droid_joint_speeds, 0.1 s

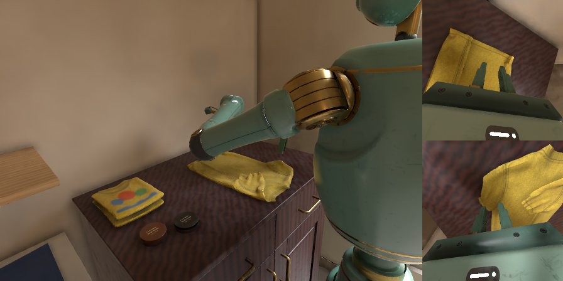R joints 53 4 -58 100 96 -139 86, 421 30 96, 14 12 -98, -62 79 1, 25. L joints 59 35 -55 94 66 -102 -70, 601 235 113, 53 10 -84, 49 -84 21, 27. Torso joints 401. Base. Camera -337 598 487, 89 -31 -35, -35 -93 -6

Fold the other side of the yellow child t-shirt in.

[-0.06, 0.07, -0.03, 0.08, -0.06, 0.03, 0.18, 0.78, 0.11, -0.30, -0.14, -0.45, -0.22, 0.10, -0.25, 0.75, 0.000, 0.000, 0.000, 0.00]
